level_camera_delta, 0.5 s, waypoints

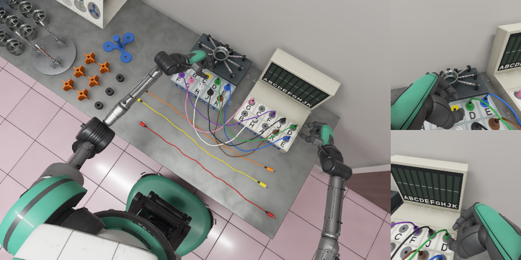R 400 925 206, -39 85 35, 65 -1 76, 9, tips 15 30 124, 15 64 126, 6 44 74, -10 40 66, -21 39 60. L 50 922 435, 45 86 -22, -44 -1 -90, 9, tips 15 -30 124, 16 -64 125, 7 -44 74, -10 -40 66, -21 -39 59. Base. Camera 1877, 0 98 22, 100 0 0

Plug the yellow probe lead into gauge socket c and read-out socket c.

R461451426471496459501t500499501i500500500m500500500r500500500l500500500 L396454484525506543499t500499500i499500500m500501500r500500500l500500500 B500500500
